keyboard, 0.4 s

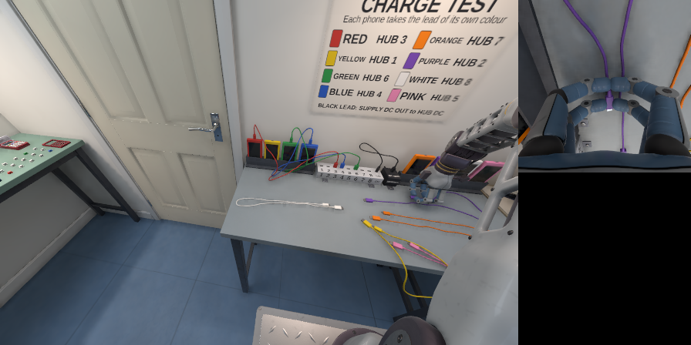R 652 552 455, 0 100 0, -17 0 -99, 0, tips 18 2 127, 18 14 127, -18 18 132, -18 -4 131. Base. Head 9 42. Camera 1415, 0 67 74, 100 0 0

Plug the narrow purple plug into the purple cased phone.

> f11 thumb 0 -8 6 index 0 14 8 middle 0 13 9 ring 0 -12 10
